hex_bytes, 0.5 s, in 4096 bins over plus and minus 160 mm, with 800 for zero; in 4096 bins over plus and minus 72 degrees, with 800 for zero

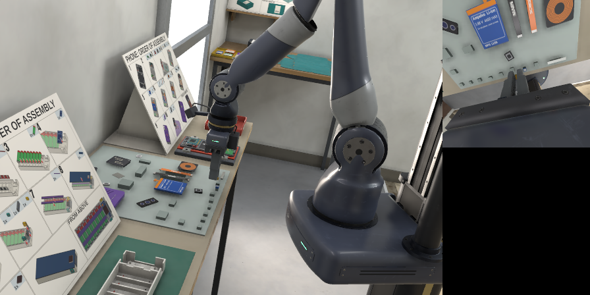R 55 529 1095, -1 100 -1, 18 1 98, 7. Base. Camera 584, 5 39 92, 99 -14 0

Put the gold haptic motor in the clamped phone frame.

81BD9A7FE800800800F59800800800
